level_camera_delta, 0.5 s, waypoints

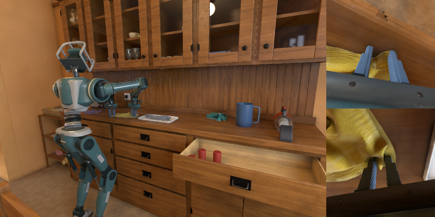R -294 399 1669, -11 99 5, 92 12 -37, 18. L -511 397 1697, 0 100 0, -95 0 30, 30. Base. Camera 599, -1 20 98, 100 3 0

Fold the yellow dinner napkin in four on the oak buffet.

R500502500500500500501 L501504500500500500500
